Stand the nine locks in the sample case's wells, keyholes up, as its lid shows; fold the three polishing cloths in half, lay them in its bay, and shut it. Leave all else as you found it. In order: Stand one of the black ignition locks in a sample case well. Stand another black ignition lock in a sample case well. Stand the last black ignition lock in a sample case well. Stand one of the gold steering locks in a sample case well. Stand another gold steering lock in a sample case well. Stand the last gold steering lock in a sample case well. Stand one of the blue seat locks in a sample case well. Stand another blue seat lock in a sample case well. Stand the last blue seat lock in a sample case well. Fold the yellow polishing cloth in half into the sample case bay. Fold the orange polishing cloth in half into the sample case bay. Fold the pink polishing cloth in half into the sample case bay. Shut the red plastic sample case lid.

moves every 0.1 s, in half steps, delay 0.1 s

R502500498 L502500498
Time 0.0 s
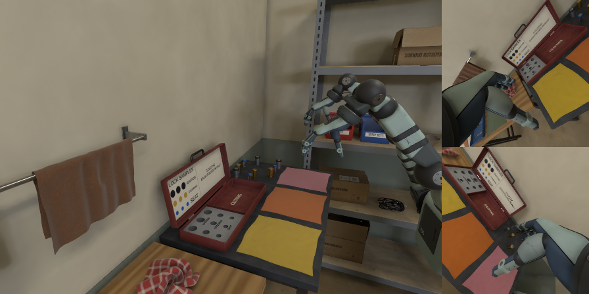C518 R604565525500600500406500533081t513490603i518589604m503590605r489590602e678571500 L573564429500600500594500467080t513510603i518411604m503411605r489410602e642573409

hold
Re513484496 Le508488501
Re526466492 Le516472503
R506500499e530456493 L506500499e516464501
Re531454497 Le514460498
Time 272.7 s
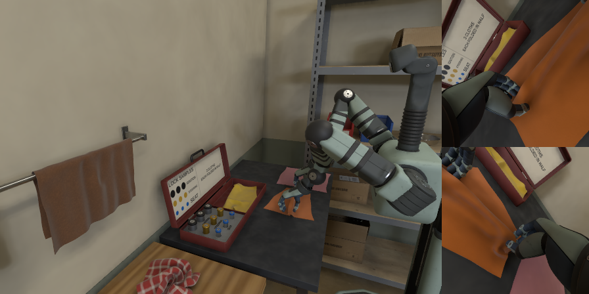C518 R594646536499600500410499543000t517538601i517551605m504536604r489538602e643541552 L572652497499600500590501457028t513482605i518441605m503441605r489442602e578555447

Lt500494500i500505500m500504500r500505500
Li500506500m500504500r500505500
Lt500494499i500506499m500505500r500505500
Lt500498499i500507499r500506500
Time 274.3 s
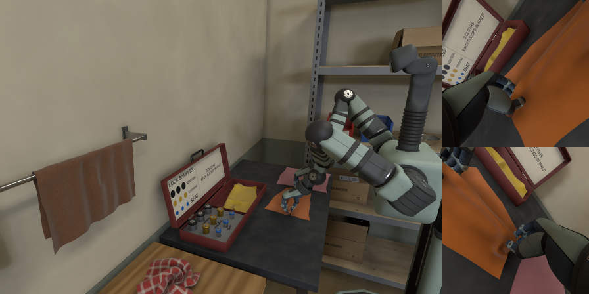C518 R594646536499600500410499543000t517538601i517551605m504536604r489538602e643541552 L572652497499600500590500457000t513468602i517454603m504458604r489457602e578555447

Li499507498m500506498
hold
Lt501485494i499508497r500501500
Lt501484494i500508497m500507498r500502500
R500498498 L502498498i500508497
R500496498 L502496498i500509497m500507497
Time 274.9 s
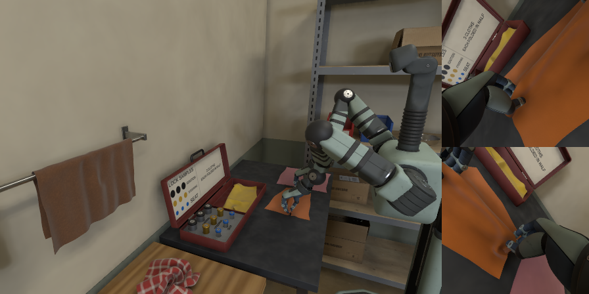C518 R594646536499600500410499543000t517538601i517551605m504536604r489538602e643541552 L572652497499600500590501457000t513469603i517455604m503459605r489460602e578555447

R500494498 L502494498t502482493r500502500
R500492500 L502490498i499509497m502508496
R500490500 L502484498
R500488500e509500508 L502478498i499510496
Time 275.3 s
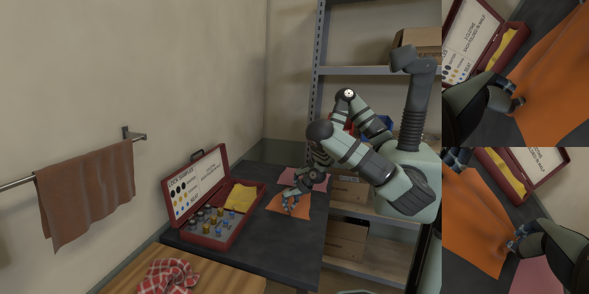C518 R594645537499600500410499543000t517538601i517551605m504536604r489538602e644540552 L572650497500600500590500457000t514468603i517456604m504459606r489462602e578554447

R498486500 L500476498
R498484500 L500474498
R498482500 L502472498
R498480500 L502470498
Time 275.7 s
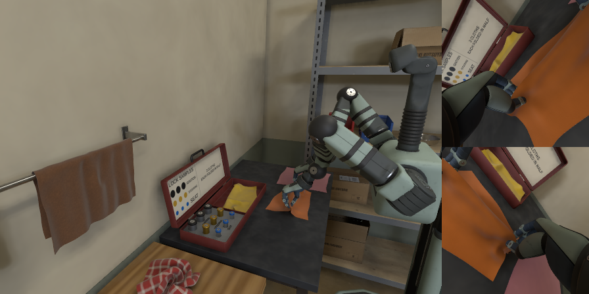C518 R593642537499600500410499543000t517538601i517551605m504536604r489538602e646539552 L572645497499600500590501457000t514469603i517456604m506459606r489462602e579551444

R498480500 L502470498
R498482500 L502472498
R498486500 L502478498e498496487
R498492500 L500486498e497500491
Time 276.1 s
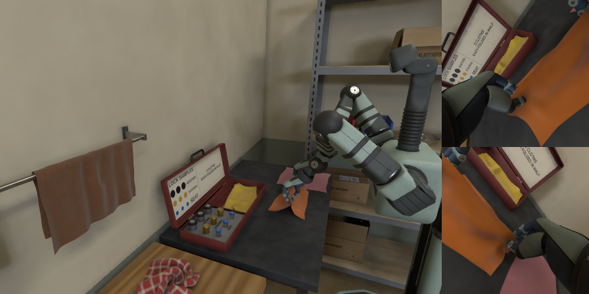C518 R592638537499600500410499543000t517538601i517551605m504536604r489538602e650537552 L572639497499600500590501457000t515468603i517456604m506459606r489462602e581547441

L500494498
hold
R502498498
hold
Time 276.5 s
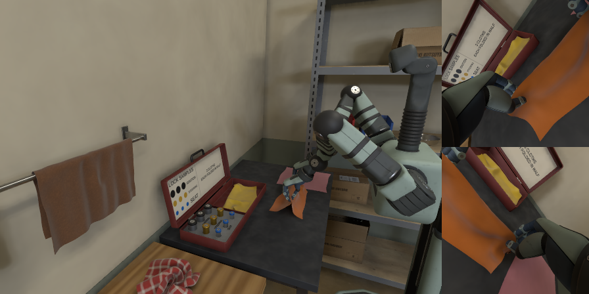C518 R592638537499600500410499543000t517538601i517551605m504536604r489538602e650537552 L572638497499600500590501457000t515468603i517456604m506459606r489462602e581546440

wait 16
R502496498 L500496498
R502492498 L500492498
R500488498 L502488498
R500484498 L502484498
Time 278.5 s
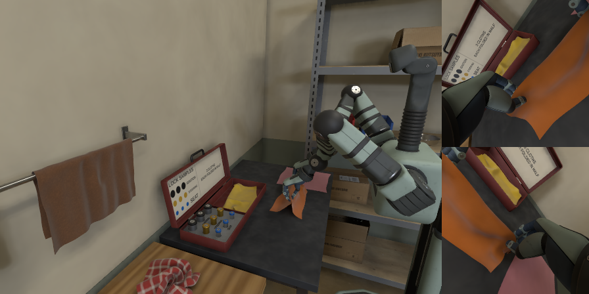C518 R592637537499600500410499543000t517538601i517551605m504536604r489538602e651537552 L572637497499600500590500457000t515468603i517456604m506459606r489462602e581546440

R500478500 L500478500
R500472500 L500472500
R498466500 L502466498
R498462498 L500462498
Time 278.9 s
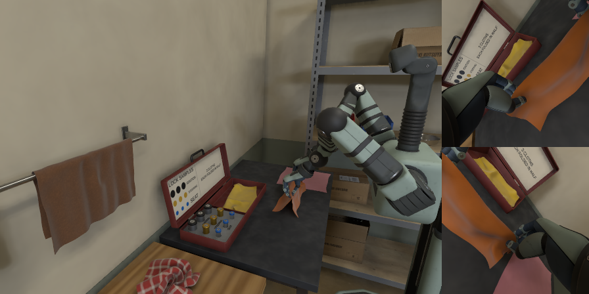C518 R592633538499600500410499543000t517538601i517551605m504536604r489538602e655535552 L572633497499600500590501457000t515468603i517456604m506459606r489462602e582543437

R494460497 L496458497
R490458496 L493458495
R483458491 L486460489
R474462485 L476464486
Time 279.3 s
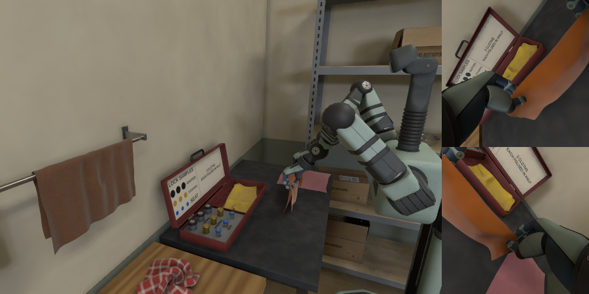C518 R591624537499600500410499543000t517538601i517551605m504536604r489538602e661532550 L571624497499600500590501457000t515468603i517456604m506459606r489462602e585539433

R467474482500500498500 L469474480
R463482479 L463482477
R461490477 L459490477e479512466
R461494477 L459494477
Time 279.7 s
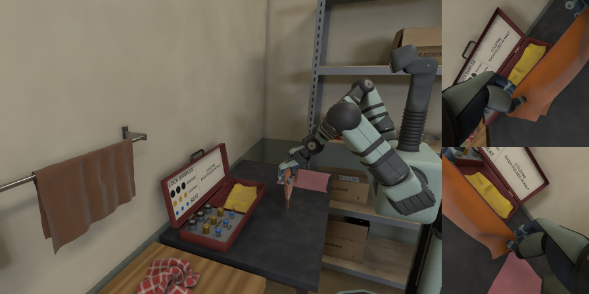C518 R583618534500600500410500543000t517538601i517551605m504536604r489538602e658530545 L564618493499600500590501457000t515468603i517456604m506459606r489462602e584538425

R460494475 L461496477
R461496477 L463496477
R465496480 L465496478
R469496480 L469496480
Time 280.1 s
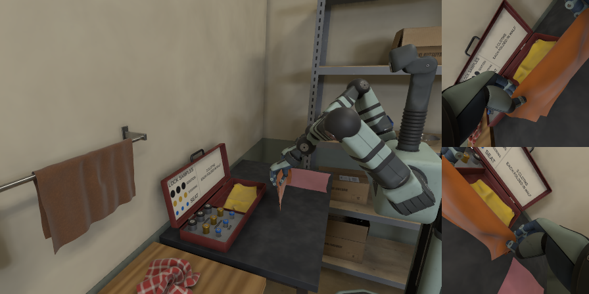C518 R574617529500600500410500543000t517538601i517551605m504536604r489538602e650530540 L555617489499600500590501457000t515468603i517456604m506459606r489462602e580541418

R474494483 L474496483
R478496486 L478496486500500500500
R483498491 L484496489
R487498494 L487496492
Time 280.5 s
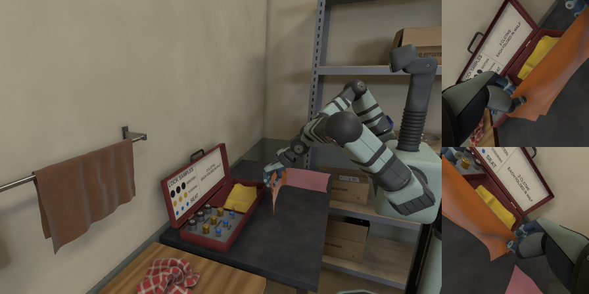C518 R568616525500600500410500543000t517538601i517551605m504536604r489538602e645531536 L549616485499600500590500457000t515468603i517456604m506459606r489462602e579543413

R493496495 L493498495
R497498495 L496498497
hold
hold
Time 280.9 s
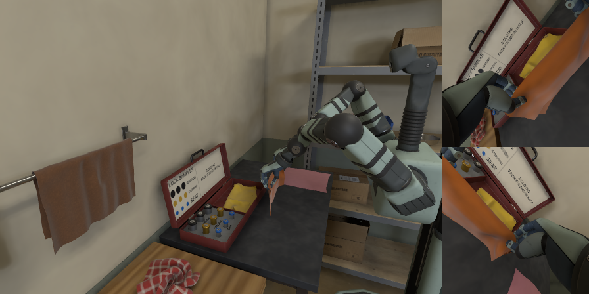C518 R565616524499600500410499543000t517538601i517551605m504536604r489538602e643531534 L546616483499600500590500457000t515468603i517456604m506459606r489462602e579543411

R502498500
hold
hold
hold
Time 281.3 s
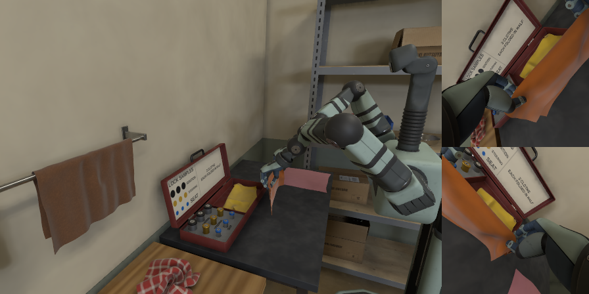C518 R565616524499600500410499543000t517538601i517551605m504536604r489538602e643531534 L546616483499600500590500457000t515468603i517456604m506459606r489462602e579543411

hold
R504498503
hold
hold
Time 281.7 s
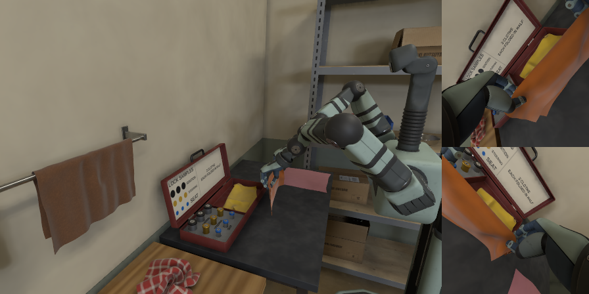C518 R565616524499600500410499543000t517538601i517551605m504536604r489538602e643531534 L546616483499600500590500457000t515468603i517456604m506459606r489462602e579543411

hold
R502500498
Re495506507
hold
R502498500
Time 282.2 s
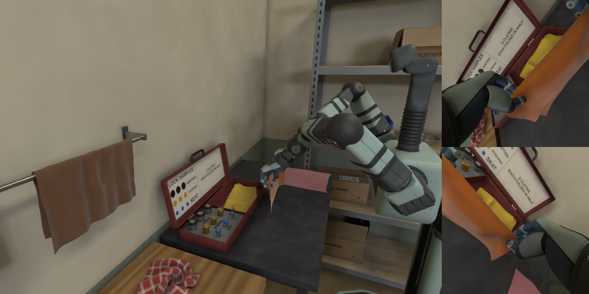C518 R565616524500600500410500543000t517538601i517551605m504536604r489538602e643532535 L546616483499600500590500457000t515468603i517456604m506459606r489462602e579543411

hold
hold
hold
hold
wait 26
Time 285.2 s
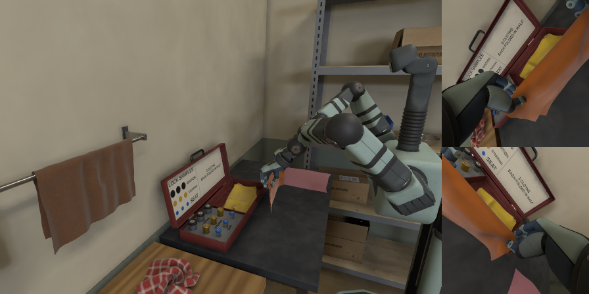C518 R565616524499600500410499543000t517538601i517551605m504536604r489538602e643532535 L546616483499600500590500457000t515468603i517456604m506459606r489462602e579543411

hold
hold
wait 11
R500500502 L502500502
R497502504 L497502504
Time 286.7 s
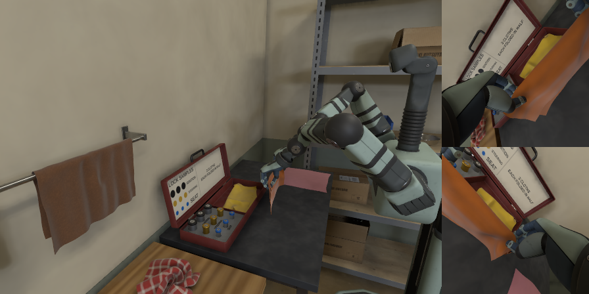C518 R565616524499600500410499543000t517538601i517551605m504536604r489538602e643532535 L546616484499600500590500457000t515468603i517456604m506459606r489462602e579543411

R495504505 L493504505
R491504507 L489504506
R486506508 L486506510
R482510511 L482508511
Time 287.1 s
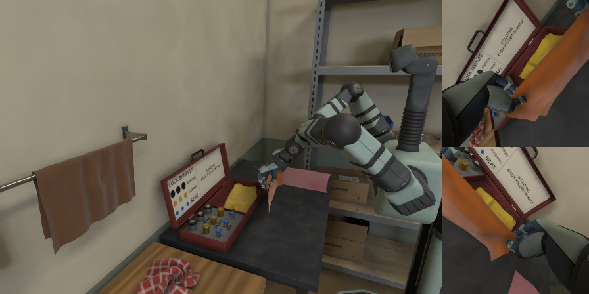C518 R563617526499600500410499543000t517538601i517551605m504536604r489538602e642533536 L544617485500600500590500457000t515468603i517456604m506459606r489462602e578544412

R479512515500500502500 L478510512502500502500
R477512516 L475512516
R475512516502500502500 L475512518
R473514516 L473514518502500502500
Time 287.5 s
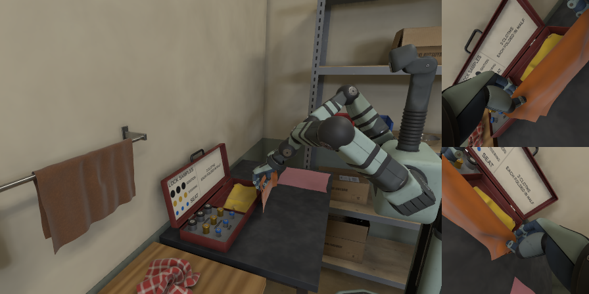C518 R558620529499600500410499543000t517538601i517551605m504536604r489538602e638536537 L538620488499600501590501457000t515468603i517456604m506459606r489462602e576546416

R473514516502500502500 L473514516501500504500
R473514516501500504500 L473514516
R475516516 L473514518e486522520
R475518516 L473516516502500502500e484524520
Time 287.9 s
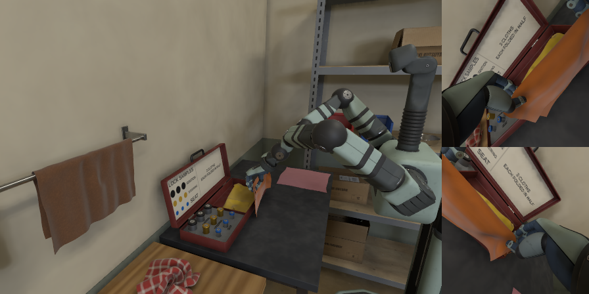C518 R551623533497600501410497543000t517538601i517551605m504536604r489538602e634539537 L531623492497600501590503457000t515468603i517456604m506459606r489462602e574549420

R473518514502500502500 L473516516e486522520
R473518514 L473518514502500502500
R473518514500500502500 L474520512501500504500
R474518512499500504500 L473518514
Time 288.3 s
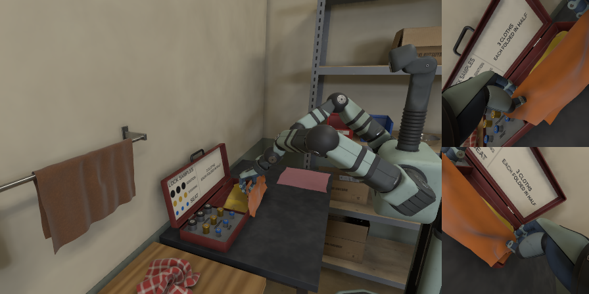C518 R545628536496600502410495543000t517538601i517551605m504536604r489538602e629544537 L525627496496600502590505457000t515468603i517456604m506459606r489462602e571554424

R476518512501500504500 L473518514
R475518514 L474518512502500502500
R473518514502500502500 L474518512501500504500
R474518512501500504500 L474520512
